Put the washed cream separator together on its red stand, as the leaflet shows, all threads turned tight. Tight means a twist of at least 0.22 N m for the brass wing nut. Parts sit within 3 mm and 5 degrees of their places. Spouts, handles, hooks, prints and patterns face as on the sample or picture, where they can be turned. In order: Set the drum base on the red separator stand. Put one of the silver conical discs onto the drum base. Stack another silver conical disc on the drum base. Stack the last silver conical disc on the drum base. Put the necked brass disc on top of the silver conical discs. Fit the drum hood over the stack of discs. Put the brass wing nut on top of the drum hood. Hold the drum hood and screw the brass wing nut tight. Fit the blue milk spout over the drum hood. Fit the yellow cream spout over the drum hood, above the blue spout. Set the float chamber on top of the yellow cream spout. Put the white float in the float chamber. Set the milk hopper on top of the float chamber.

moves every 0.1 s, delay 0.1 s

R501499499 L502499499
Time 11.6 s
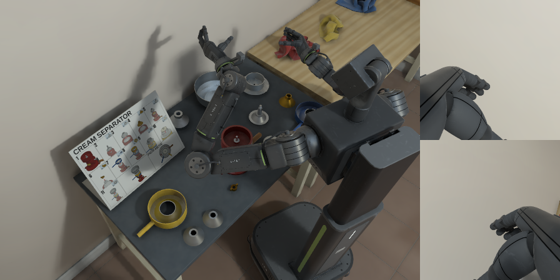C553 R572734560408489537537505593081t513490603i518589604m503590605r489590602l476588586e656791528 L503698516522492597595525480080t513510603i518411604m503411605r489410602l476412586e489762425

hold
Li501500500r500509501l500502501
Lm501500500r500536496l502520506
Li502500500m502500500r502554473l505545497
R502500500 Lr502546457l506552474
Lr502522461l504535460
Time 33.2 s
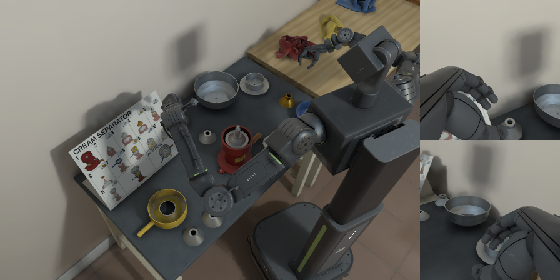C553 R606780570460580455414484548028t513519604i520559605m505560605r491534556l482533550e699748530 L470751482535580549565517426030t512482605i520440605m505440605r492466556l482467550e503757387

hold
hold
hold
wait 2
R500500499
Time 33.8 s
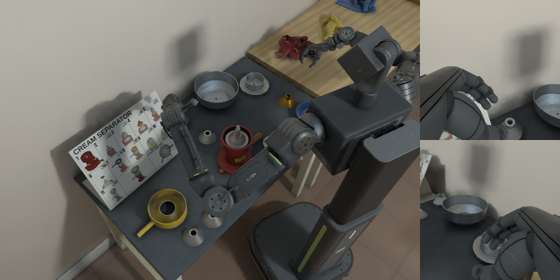C553 R607781572460580455414483548028t513519604i520559605m505560605r491534556l482533550e699748530 L470751482535580549565517426030t512482605i520440605m505440605r492466556l482467550e503758387

hold
hold
R500500499
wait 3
B500501504
B500503514
B499506528
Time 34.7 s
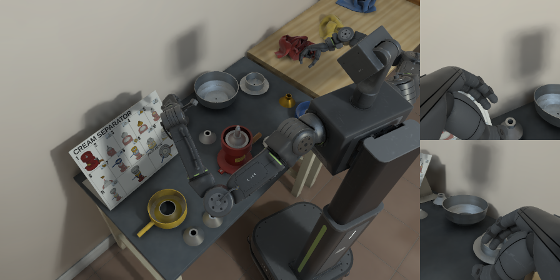C553 R606781571460580455413483547028t513519604i520559605m505560605r491534556l482533550e699748530 L470751481535580549565517426030t512482605i520440605m505440605r492466556l482467550e503758387

B498510542
B497513555
B497515565
B497516572
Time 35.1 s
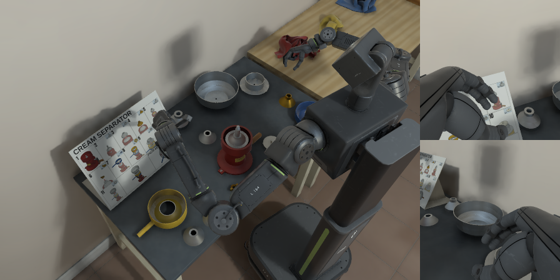C553 R584781566466580450408483536028t513519604i520559605m505560605r491534556l482533550e684748536 L461751459528580553574517435030t512482605i520440605m505440605r492466556l482467550e506758372

B497517576
B496517578
B496517577
B497516572
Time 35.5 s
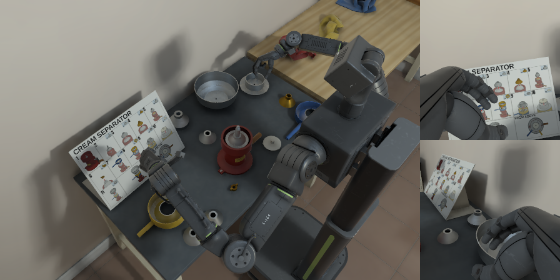C553 R550781551478580444402483514028t513519604i520559605m505560605r491534556l482533550e655748544 L453751419516580558587517453030t512482605i520440605m505440605r492466556l482467550e516758345

B497515565
B497513556
B498510544
B499507531
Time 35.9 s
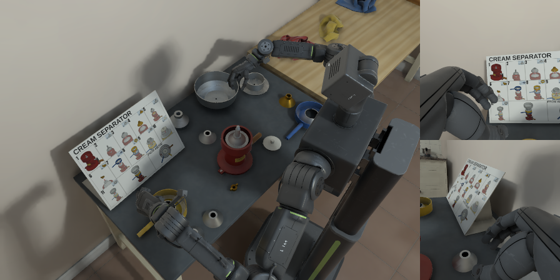C553 R525781532489580441401484497028t513519604i520559605m505560605r491534556l482533550e627748545 L453751385505580560594517469030t512482605i520440605m505440605r492466556l482467550e529758323

B500503516
hold
hold
hold
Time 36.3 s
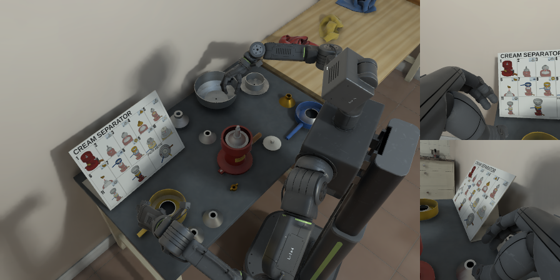C553 R520781528491580441402483493028t513519604i520559605m505560605r491534556l482533550e619748544 L454751378503580560595517473030t512482605i520440605m505440605r492466556l482467550e534758317

hold
hold
R501499494498502501500t500497500i500504500m500504500 L505505502499503501500t500496500i500502500m500503500
R501500489495504502500t500491500i500509500m500509500 L510511506498506503500t500495500i500504500m500505500
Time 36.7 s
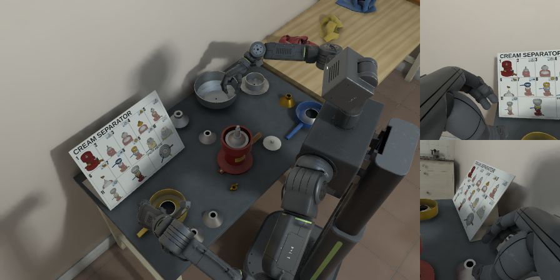C553 R520781528491580441402483493028t513519604i520559605m505560605r491534556l482533550e619748544 L454751378503580560595517473029t512482605i520440605m505440605r492466556l482467550e534758317

R501501480491507503500t500487500i500514500m500513500 L518521511496510505500t500495500
R501501473488510504500 L524529514495514507500t500499500i500499500m500501500
R501501466485512505500i500506500m500506500 L529536517494517509500t501490497i500504499m500505498r500500499
R501501462483513505500 L532540519493519510500t500499500i500502500m500501500r500500499
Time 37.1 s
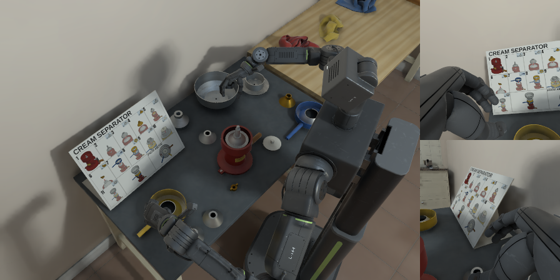C553 R519781522483574434402480502053t513507604i520573605m505572605r491534556l482533550e622750544 L460758382505583556590521462022t513477604i520442605m505444605r492466556l482467550e537761318

R500502460482514506500 L533541520493520510500t501493499i500504500m500504499
R500502460482514506500 L533541520493521510500t501485495i499507498m500507497r500500498l501499498
R500502462483514506500 L533541520493521510500t499500500i500500501m500500501r500500501l501500500
R501501465485512505500 L533540520492521510500t499507502i500498501m500496502r500500501
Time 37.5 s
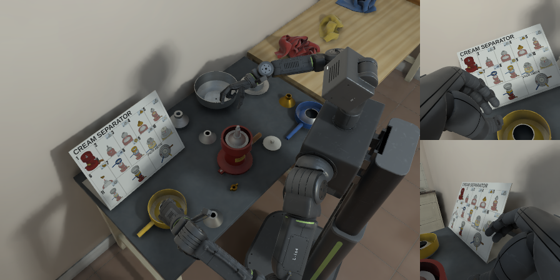C553 R518781509468559425405476522055t513505604i520573605m505573605r491534556l482533550e627753542 L470772388507587548576527441004t514466602i519448604m505450603r492466554l482467549e544768320

R501501472488510504500 L533540520492520510500t499512503m500494502l500500501
R501500480491507503500 L532540520492520510500l500500501
R501500488 L533540520493521510500
R501499494497502501500 L533541519493521510500e511504501
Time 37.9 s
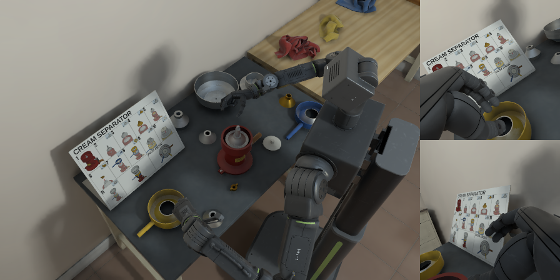C553 R518781500458547423410476535055t513505604i520573605m505573605r491534556l482533550e629755541 L480785394506592539558528423018t512476604i520445606m505445605r492466556l482467550e549772321

L533541519493521510500
L533541520492520510500
R501500500 L533541520492520510500
L532542520492520510500
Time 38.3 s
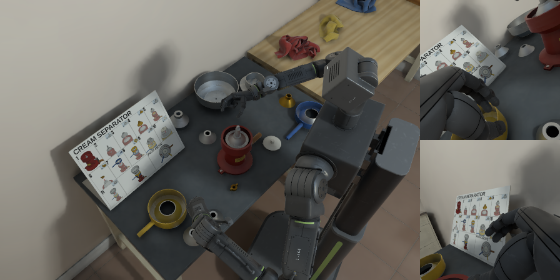C553 R518781499456545422410476536055t513505604i520573605m505573605r491534556l482533550e630755541 L490799400503596529535526410019t512476604i520445606m505445605r492466556l482467550e553774322

R501500500 L527543519493519509500
L520542518494516508500
L512536515496511505500
L506528511498506503500
